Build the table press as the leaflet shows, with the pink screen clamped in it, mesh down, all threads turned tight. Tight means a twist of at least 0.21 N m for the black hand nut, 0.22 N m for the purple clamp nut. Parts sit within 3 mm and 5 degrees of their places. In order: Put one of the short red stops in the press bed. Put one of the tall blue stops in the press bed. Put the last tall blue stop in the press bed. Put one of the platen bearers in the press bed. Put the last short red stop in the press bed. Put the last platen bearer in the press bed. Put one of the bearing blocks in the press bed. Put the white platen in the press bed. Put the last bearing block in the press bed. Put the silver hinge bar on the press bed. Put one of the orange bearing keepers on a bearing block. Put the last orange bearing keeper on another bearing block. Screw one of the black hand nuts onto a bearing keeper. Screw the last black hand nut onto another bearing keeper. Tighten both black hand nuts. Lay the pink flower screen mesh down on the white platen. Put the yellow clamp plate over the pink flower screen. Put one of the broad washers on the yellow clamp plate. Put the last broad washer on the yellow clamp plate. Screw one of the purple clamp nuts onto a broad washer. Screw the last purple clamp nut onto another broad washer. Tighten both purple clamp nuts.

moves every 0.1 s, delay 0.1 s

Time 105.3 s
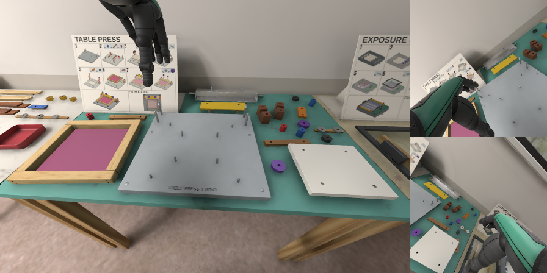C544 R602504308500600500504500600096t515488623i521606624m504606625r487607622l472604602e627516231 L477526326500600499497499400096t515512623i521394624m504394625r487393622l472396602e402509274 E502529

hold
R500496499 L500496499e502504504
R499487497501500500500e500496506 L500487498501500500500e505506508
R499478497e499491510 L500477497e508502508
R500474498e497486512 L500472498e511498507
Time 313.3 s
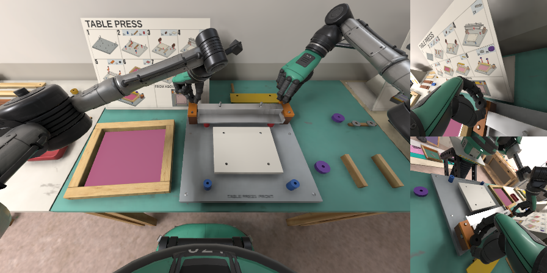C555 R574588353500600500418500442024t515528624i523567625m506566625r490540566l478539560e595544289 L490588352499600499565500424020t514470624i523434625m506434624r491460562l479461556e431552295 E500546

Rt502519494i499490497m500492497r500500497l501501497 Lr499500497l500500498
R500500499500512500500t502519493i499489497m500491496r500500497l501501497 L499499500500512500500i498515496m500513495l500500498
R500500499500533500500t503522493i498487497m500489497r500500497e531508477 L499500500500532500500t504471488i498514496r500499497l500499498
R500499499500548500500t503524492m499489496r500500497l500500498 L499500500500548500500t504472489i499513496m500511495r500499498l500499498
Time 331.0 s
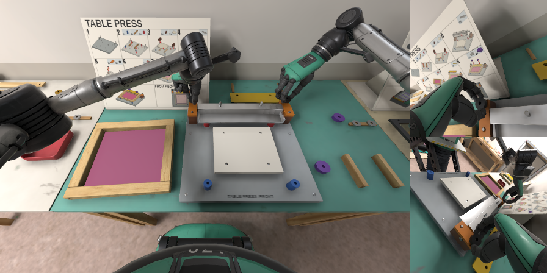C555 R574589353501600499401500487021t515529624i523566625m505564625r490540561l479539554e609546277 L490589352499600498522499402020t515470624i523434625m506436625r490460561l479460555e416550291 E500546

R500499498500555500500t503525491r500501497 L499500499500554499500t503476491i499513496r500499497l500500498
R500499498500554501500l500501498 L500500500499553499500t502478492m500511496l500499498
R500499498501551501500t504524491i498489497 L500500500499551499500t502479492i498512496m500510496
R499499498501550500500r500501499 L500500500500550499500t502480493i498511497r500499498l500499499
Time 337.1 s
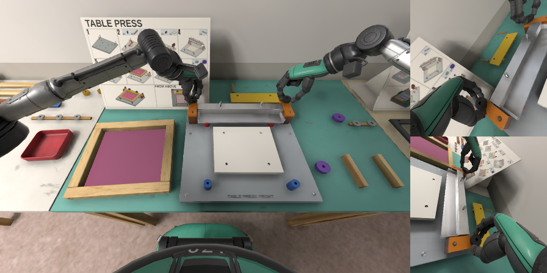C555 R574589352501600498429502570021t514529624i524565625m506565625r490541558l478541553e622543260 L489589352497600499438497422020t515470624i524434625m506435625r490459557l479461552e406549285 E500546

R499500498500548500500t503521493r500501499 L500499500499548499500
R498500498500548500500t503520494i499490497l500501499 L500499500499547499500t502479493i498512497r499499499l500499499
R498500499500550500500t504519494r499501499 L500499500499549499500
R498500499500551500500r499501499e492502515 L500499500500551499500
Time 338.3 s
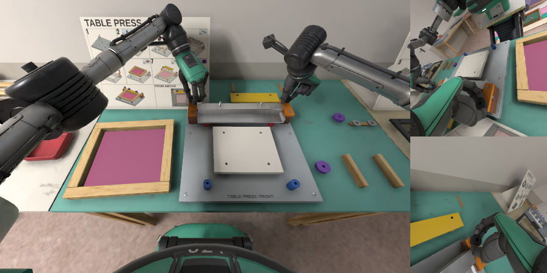C555 R573588352499600500582501557021t514529624i524565625m507566625r490543556l478542551e611546275 L490589352499600499433501574021t516471624i524435626m505436625r490457556l478458551e443542299 E500546

Rt503515496i499492498m499493498 Lt501487496i499506498m500504498
R499499500500498500500t501504499i500498499m500498499 L499500499501498501500t500496499i500502499m500501499
R499499500500494500500t500499500i500501500m500501500 L499500500501494501500t500501500i500499500m500499500
R499500500500485500500t500499500i500501500 L499499500500485501500t500501500i500498500e479504496
R499500500500474501500t500498500i500502500m500502500 L499500500500474500500t501501500i500498500m500498500
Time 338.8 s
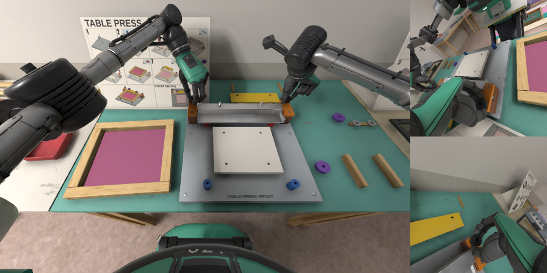C555 R573588352499600499578501562024t514527625i524566625m506567625r490543556l478542551e612545273 L490589352499600499429500570024t515473625i524434625m505435625r490457556l478458551e439543298 E500546

R500500499499460501500t500498500i500502500m500502500 L499500500501460500500t501502500i500497500m500497500
R500499498500449501500t501494500i500505500m500506500r500499502l500499501 L499500499501448501500t501505500i500495500m500494500r500501502l500501501e440515481
R500499498501443501500t501495500m500506500r500498504l501498503 L499499499501443500500t500505500r500502504l500502504
R501499499501443501500t501497500m500504500r500496505l501498506 L499500498501443499500t499503500m501496500r500504505l501503504
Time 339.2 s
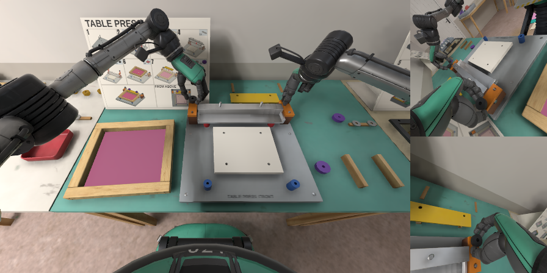C555 R573589352499600498528502596032t514523625i524570626m506571625r490543557l478541551e621543261 L490589352497600499402497517031t516477625i524430625m505431625r490457557l478459551e418549292 E500546

R502499500501447501500m500499500r500498506l500499504 L499500499501447499500r500502506l501501505e461498480
R503499501501450501500i499500500m500498500r500499503 L500500499501450499500r500500504
R503499502501452501500r500500502l500500502 L500499500501452499500r500499503l501500503e484498490
R501499501501452501500r500500502 L501500499501453500500t500499500r500500502l501501502
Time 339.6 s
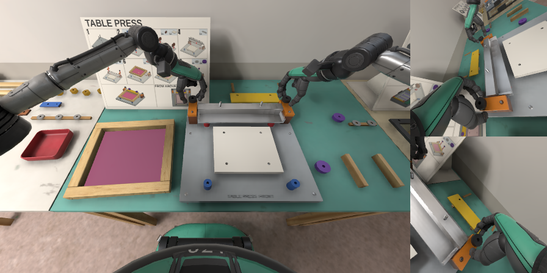C555 R574588352501600498454502589035t515522625i524572626m506572625r490540562l478540556e623542257 L489589352498600498417497445036t515479625i524428625m506428625r490459563l478460557e406548285 E500546

R500500501500451501500 L501500500501451500500r500500502l500500502
R500500501500447501500r500500502l500500502e481506531 L501499500501448500500r500500502l500500502
R500500501500444501500r500500502 L500500500501445500500
R500499502500442501500l501500501 L501499500501443501500
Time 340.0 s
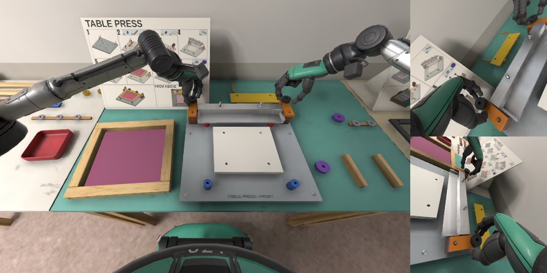C555 R574589352501600499406501535035t515522625i523572626m506572625r490540565l478540559e616544269 L489589352500600498474498403035t515478625i524428625m506428625r490459565l479461559e410549288 E500546

R499500501500442500500l501499501 L501500500500442501500
R499500501500442500500 L501499500500443501500e549503519
R499500500500450499500 L500499500500451502500
R499498499499472499500 L500499499500472502500
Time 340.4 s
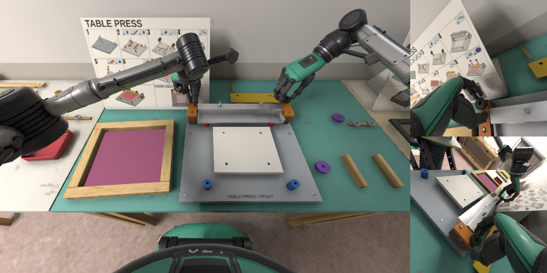C555 R573589353499600500411499455035t515522625i523572626m506572625r490540566l479539560e597543287 L490589352501600499552499415035t515478625i524428625m506428625r490459566l479461560e428551294 E500546

R500498499499491498500
hold
hold
hold
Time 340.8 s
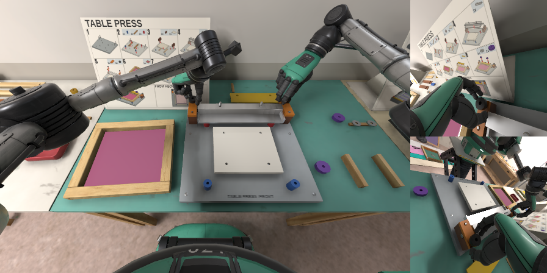C555 R573589353500600499419499442035t515522625i523572626m506572625r490540566l479539560e595542289 L490589352499600499565500424035t515478625i524428625m506428625r490459566l479461560e430551295 E500546

Rt500502500i500498500m500498500 Lt500498500i500502500m500501500
R500500500t500506500i500494500m500495500 Lt500495500i500505500m500505500
Rm500495500
Rt500505500i500494500m500495500 Lt500495500i500505500m500505500
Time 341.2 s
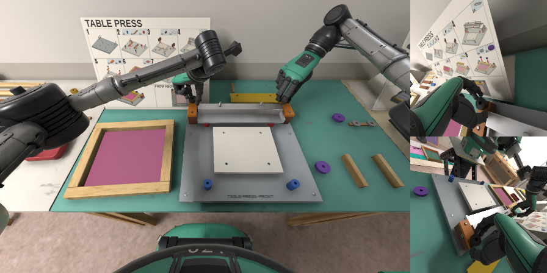C555 R573589353500600499418500442029t515525625i523568626m506569625r490540566l479539560e594542289 L490589352499600499565500424029t516475625i524431625m506431625r490459566l479461560e430551295 E500546

Rt500505500i500499500m500495500 Lt499495500i500501500m500505500
Rt500508498i500495499m500497499l500500499 Lt499498500m500501500
Rt501518495i499490497m499493497r500500498l500500498 Lt500490497i499506498m500504498r500500499l500500499
Rt502521493i499488496m499491496r500500497l501500497 Lt502479493i498512497m500510496r500500497l500500497
R500500500500501500500i498488496m500490496 L500500500500501500500l501500497
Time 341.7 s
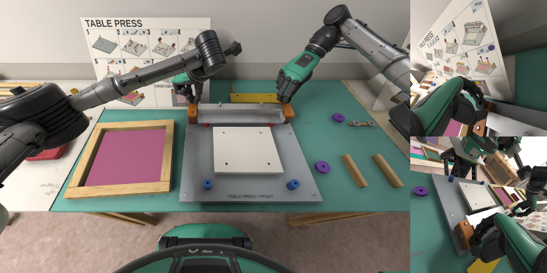C555 R573589353500600499418500442022t515529624i524566626m506566625r490540565l479539559e594542289 L490589352499600499565500424023t515471624i524433625m506434625r490459565l479461559e430551295 E500546

R500500499500517500500t502519494r500500497l501501497 L500499500500517500500t502479493i498513497m499511496r500500497
R500500499500538500500t502518494i498489497r500500497e538506471 L500499500500538500500t502479493r500500497l501499497e465495491
R501500499500551500500t502521493i498488497l500500498 L500500500500551500500t503477492
R501499499500555500500t502524492i498487496m499489496r500500497l500500498 L500500499500554500500r500500497
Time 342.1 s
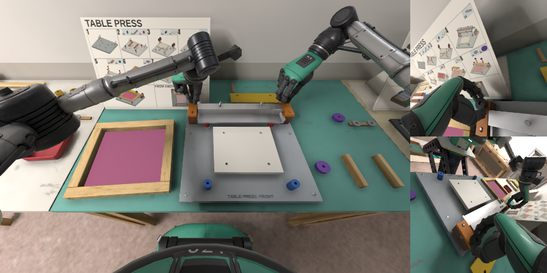C555 R574589352501600499404501474022t515528624i524565625m507565625r490540561l479540555e606544280 L490589352498600499535500406020t515470624i524435625m505435625r490459561l479460556e419550292 E500546

R501499499500555501500t503526491i498486496m499488496l500500498 L499500499499554499500t503476491i498513496m501511496r500500497l500500498e462495482
R501500499501555501500i498487496r500501497l500501498 L499500500499554499500l500500498
R500500499501553500500t504524491l500501498 L500500500500552499500t502478492i498512496r500499497l500500498
R500500498500551500500t504523492i498488496m499489495 L500500500500550499500
